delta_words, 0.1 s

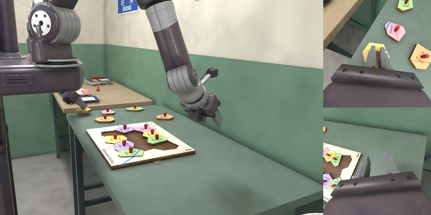R 157 239 801, 47 64 61, 79 0 -61, 42. L -426 377 1477, 52 68 51, 71 -1 -71, 13. Base. Camera 431, 1 25 97, 100 -2 0

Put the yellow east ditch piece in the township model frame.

R right 0 L right 13 up 30 near 17 tipnear 1 cw 6 tipleft 1 close 13 B500500500
